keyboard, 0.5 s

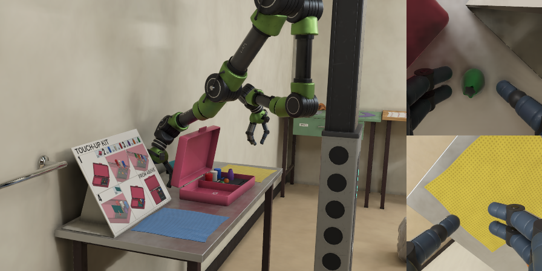R 265 417 2277, 0 100 0, -87 0 -49, 31, tips 0 -25 146, 12 23 147, -12 23 147. L -156 532 1893, 16 97 -17, -95 10 -29, 48, tips 0 33 145, 12 -32 147, -12 -32 147. Base. Camera 1418, 0 17 99, 100 -2 0

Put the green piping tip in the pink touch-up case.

L> f5 x1
